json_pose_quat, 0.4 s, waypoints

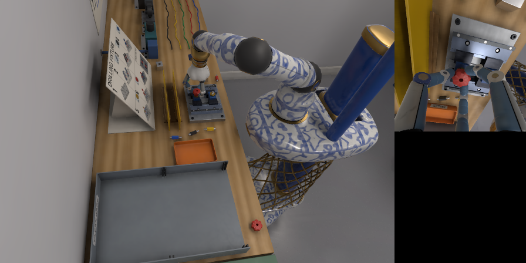R 403 -181 81, 0 1 -100, -95 31 0, 29, tips 0 -21 145, 22 6 145, -15 18 146. Base. Camera 607 651 910, -16 -59 -79, -98 17 7
{"arm": {"position": [0.403, -0.181, 0.081], "rotation": [0.003, -0.586, 0.810, 0.002], "gripper": 0.029, "thumb": [0.000, -0.021, 0.145], "index": [0.022, 0.006, 0.145], "middle": [-0.015, 0.018, 0.146]}, "base": [0.000, 0.000, 0.000]}

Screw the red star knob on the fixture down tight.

{"arm": {"position": [0.401, -0.181, 0.082], "rotation": [0.002, -0.583, 0.812, 0.003], "gripper": 0.028, "index": [0.024, 0.006, 0.146], "middle": [-0.015, 0.019, 0.146]}}
